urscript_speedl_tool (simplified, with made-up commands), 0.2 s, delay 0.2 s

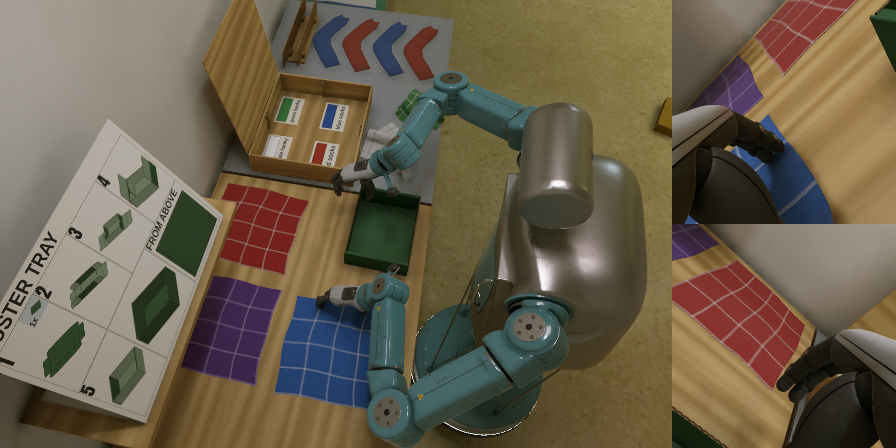R 44 1113 773, -2 100 0, -97 -2 26, 62, tips 15 8 124, 21 85 125, 4 85 125. L 17 1242 499, -2 100 0, 97 2 -23, 96, tips 16 7 123, 21 -106 124, 4 -106 125. Base. Camera 1256, 0 85 52, 100 0 0

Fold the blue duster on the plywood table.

right: speedl(in_tool([0.003, -0.004, 0.000, 0.00, 0.00, 0.00]), a=5)
right: rq_move(90)
right: set_thumb([0.000, 0.000, 0.000])
right: set_index([0.000, 0.000, 0.000])
right: set_middle([0.000, 0.000, 0.000])
left: speedl(in_tool([-0.002, -0.001, -0.008, 0.00, 0.00, 0.00]), a=5)
left: rq_move(0)
left: set_thumb([-0.005, 0.023, -0.001])
left: set_index([0.000, 0.000, 0.000])
left: set_middle([0.000, 0.000, 0.000])
set_base([0.000, 0.000, 0.00])
